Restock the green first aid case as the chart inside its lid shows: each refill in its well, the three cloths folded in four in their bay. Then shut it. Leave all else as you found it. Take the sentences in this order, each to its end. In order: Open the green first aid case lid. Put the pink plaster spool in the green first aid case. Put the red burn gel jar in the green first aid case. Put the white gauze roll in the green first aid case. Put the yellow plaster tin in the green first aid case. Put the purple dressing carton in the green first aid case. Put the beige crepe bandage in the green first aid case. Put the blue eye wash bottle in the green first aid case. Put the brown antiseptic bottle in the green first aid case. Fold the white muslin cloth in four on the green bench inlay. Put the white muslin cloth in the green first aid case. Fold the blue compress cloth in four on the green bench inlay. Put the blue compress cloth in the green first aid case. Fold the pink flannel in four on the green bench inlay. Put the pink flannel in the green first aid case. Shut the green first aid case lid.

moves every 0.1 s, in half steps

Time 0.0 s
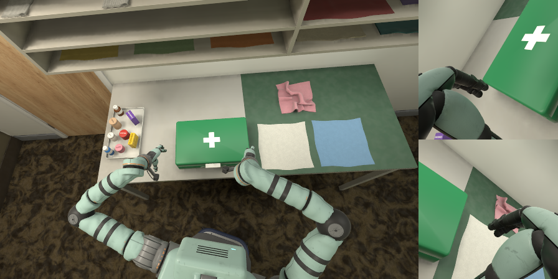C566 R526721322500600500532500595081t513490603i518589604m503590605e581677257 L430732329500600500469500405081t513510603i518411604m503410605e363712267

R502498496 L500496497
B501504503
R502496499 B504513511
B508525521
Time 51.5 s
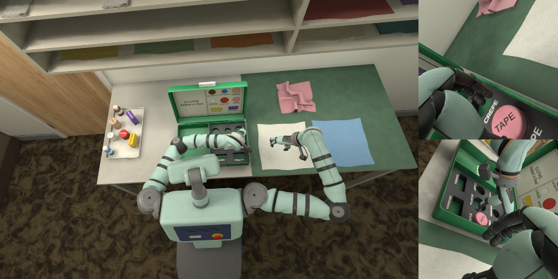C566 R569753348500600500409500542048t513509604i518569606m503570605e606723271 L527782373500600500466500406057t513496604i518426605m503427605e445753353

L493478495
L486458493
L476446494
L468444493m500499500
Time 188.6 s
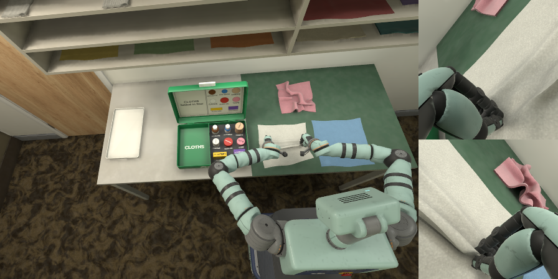C566 R613795369500600502491498600000t513530603i518540605m504545603e684732322 L563796368500600502499502400000t513468602i517463604m504467603e495736314

R500502497 L500494497t503481492
R500498497 L500488497
L502482499
L502478499t503481492
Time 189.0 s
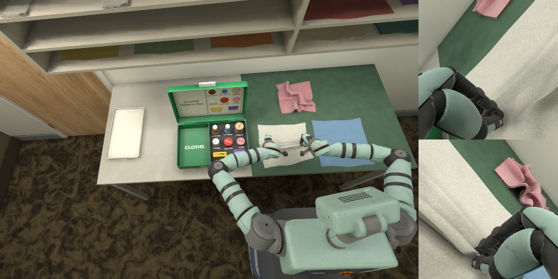C566 R613795369500600502491498600000t513530603i518540605m504545603e684732322 L563793368500600502499502400000t512467602i517463604m504466603e495735314

Rm500494498 L499482498
Lt503480491i498515491
Li498513493m500501497
Rt503525489
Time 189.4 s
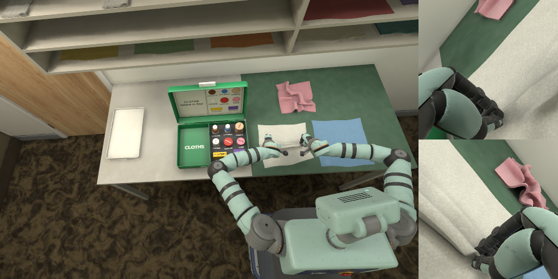C566 R613795369500600502491498600000t513530603i518540605m504545604e684732322 L563792368500600502499502400000t512467602i518462604m504465603e495734314

Lt503482492i498512493m500501497
R500496497 Lt502489495i499508495m500500499
Rm500494497 L500496497t501492496i499505497m499498500
L500494494t500498499i501498500m499493502
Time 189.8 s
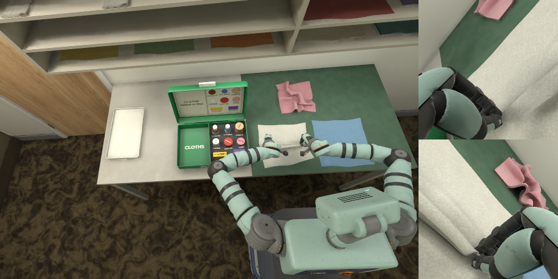C566 R613795369500600502491498600000t513531604i518541605m504545604e684732322 L563792368500600502499502400000t512466602i516460604m504462603e495734314

L501492492t500506502i502490502m499488503
L501490489t500506502i502490502
Rm499493497 L501490489t500510501i501488501m500489501
L499490490t500503501i500496500m500496500
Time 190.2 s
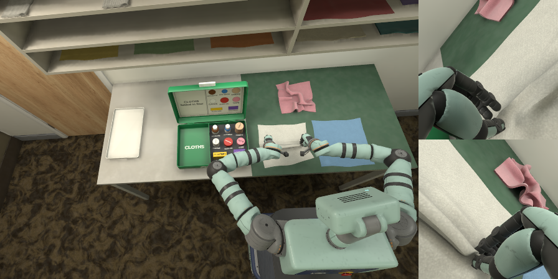C566 R613795369500600502491498600000t513531604i518541605m504545604e684732322 L563790366500600502499502400012t512473603i519449606m503449605e494733314

L499490490t500507501i500493500m500493500
L502490490t500502501i500497500m500497500
Rt503526489 L502492490t500507500i500493500m500493500
L499492490t501501500i499499500m500499500
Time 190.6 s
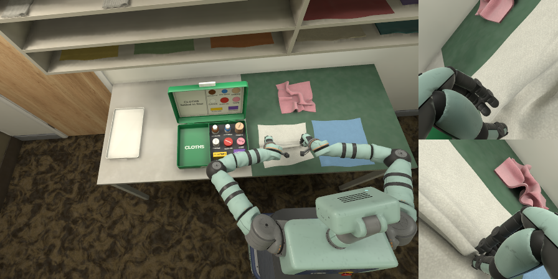C566 R613795369500600502491498600000t512531604i518541605m503545604e684732322 L563789364500600502499502400022t512478604i519443606m503443605e493732314

Rt503526488 L499490490t501506500i499495500m500494500
Ri496480489 L501490489t501501500i499500499m501499500
L501490489497500500500t500506500i500494499m501494500
L501490489t500501500i500499500m500499500
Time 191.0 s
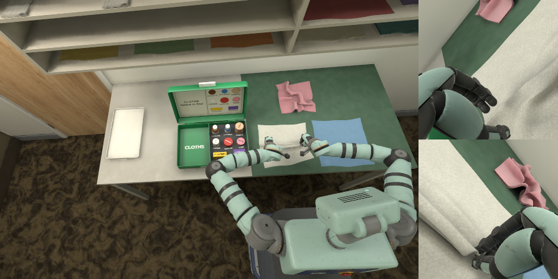C566 R613795369500600502491498600000t512531604i518541605m503545604e684732322 L563787362500600501499501400030t513482604i518440605m504439605e493731314

L502490490t500506500i500494500m500494500
L502490490t500501500i500499500m500499500
L501490489t500507500i500493500m500493500
L499490490t500501500i500499500m500499500
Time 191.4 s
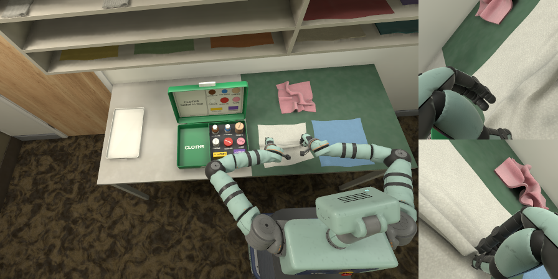C566 R613795369500600502491498600000t512531604i519541605m503545604e684732322 L563786360500600501499501400039t512486604i518435605m504435605e492731313

L499490490t500506500i500494500m500494500
L501490489t500501500i500499500m500499500
L502490490t500507500i500494500m500494500
L502490490t500501500i500499500m500499500
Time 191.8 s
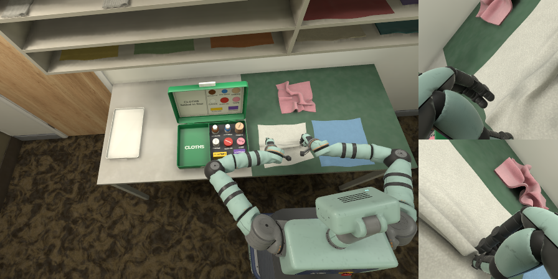C566 R613795369500600502491498600000t512531604i519541605m503545604e684732322 L564784358500600501499501400047t512490604i518431605m503431606e492730313

L501490489t500506500i500494500m500494500
L499490490t500501500i500499500m500499500
L501490489t500506500i500494500m500494500
L501490489t500502500i500499500m500499500
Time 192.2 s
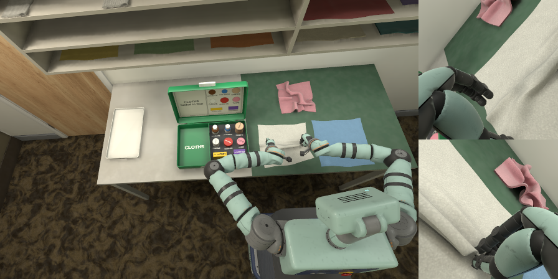C566 R613795369500600502491498600000t512531604i519541605m503545604e684732322 L564782356500600501498501400055t512494604i518427606m503427606e491729313

L501490489498500501500t500507500i500494500m500494500
L501490489t500503500i500499500m500499500
L501490492t501507500i500494500m500494500
L501490492t501504500i500496500m500498500
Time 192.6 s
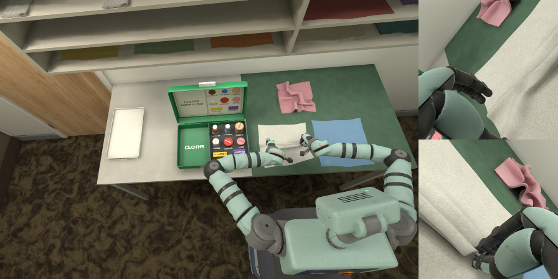C566 R613795369500600502491498600000t512531604i519541605m503545604e684732322 L564781355500600500498500400065t513500605i518422606m503422606e491727313

L501492492t500506500i500493500m500493500
L501494492t500509499i500490499m500489500
Lt500508499
L500496497i500495499
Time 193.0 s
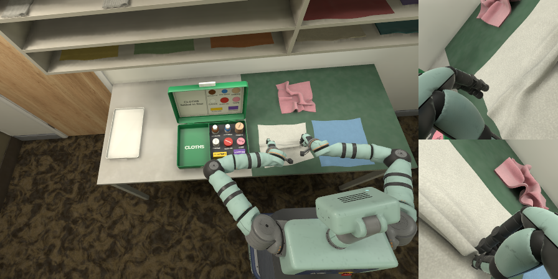C566 R613795369500600502491498600000t512531604i519541605m503545604e684732322 L564780354500600500498500400081t513509604i518412604m503412606e491727313

hold
hold
L500506513
L500518531
L498526547
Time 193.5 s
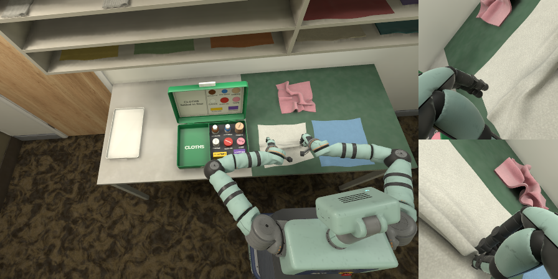C566 R613795369500600502491498600000t512531604i519541605m503545604e684732322 L564782357500600500499500400081t513510603i518411604m503411606e492728313

L497532552503500500500
L498532544
L499528533
L499524517
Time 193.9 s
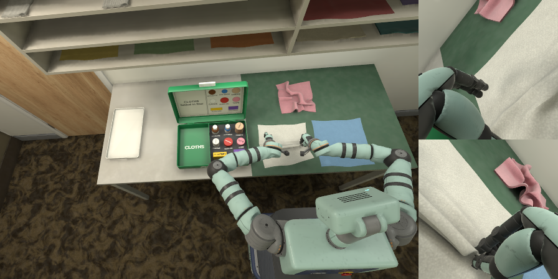C566 R613795369500600502491498600000t512531604i519541605m503545604e684732322 L563790367499600501499501400081t513510603i518411604m503411606e495733314

L501522504
L500518500
L499514498
L500508497
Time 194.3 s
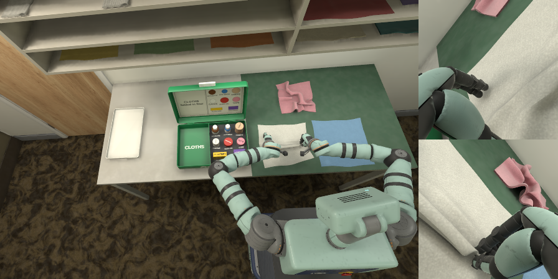C566 R613795369500600502491498600000t512531604i519541605m503545604e684732322 L563795368500600501499501400081t513510603i518411604m503411606e495736314

L502504499
hold
L500500497
hold
